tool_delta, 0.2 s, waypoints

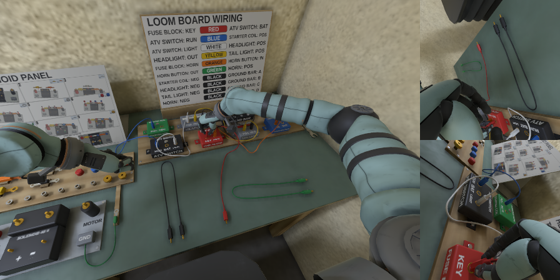R 0 474 467, 3 99 11, -97 0 25, 0, tips 12 30 104, 13 49 105, 6 37 53. L -228 380 274, 6 66 75, -92 -26 30, 12, tips 14 -22 90, 15 -57 91, 5 -36 62. Base. Head -16 43. Camera 546, 2 74 67, 100 -3 0

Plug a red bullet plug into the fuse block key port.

R500500502500500500499t501514495i502488495m500500500 L500500501500500500501t500500500i500500500m500500500 B500500500 E499500
